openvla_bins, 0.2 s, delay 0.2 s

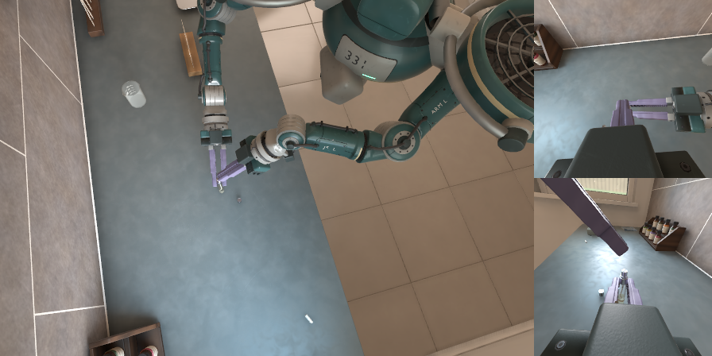R -127 10 883, 6 100 3, -99 6 -9, 14. L -109 -5 816, -70 39 60, -26 -92 29, 0. Camera 931, 7 -31 -95

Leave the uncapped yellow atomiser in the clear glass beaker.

107 102 120 127 132 141 0 139 129 118 128 128 128 1
